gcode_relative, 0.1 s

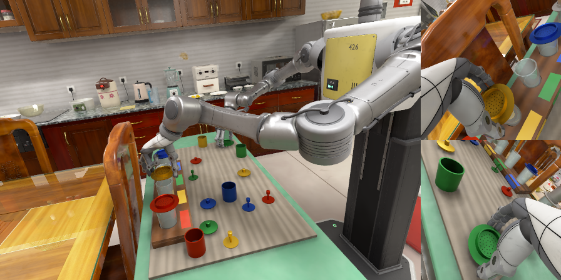R 478 -371 25, 1 1 -100, 78 62 2, 76, tips 11 3 134, 26 94 135, 7 95 135, -11 46 60. L 793 46 141, 1 -1 -100, -87 49 -2, 75, tips 11 -3 134, 26 -95 135, 7 -94 135, -11 -46 61. Base. Camera 732 712 485, -14 -92 -37, -97 20 -11

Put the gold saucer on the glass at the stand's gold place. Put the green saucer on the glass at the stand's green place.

T1 G91 G1 X0.0 Y0.0 Z0.0 A0.0 B0.0 C0.0 S61.0
T1 M100 (thumb) 1.0 0.0 -0.1
T2 G91 G1 X1.2 Y0.2 Z-3.0 A0.0 B0.0 C0.0 S60.6
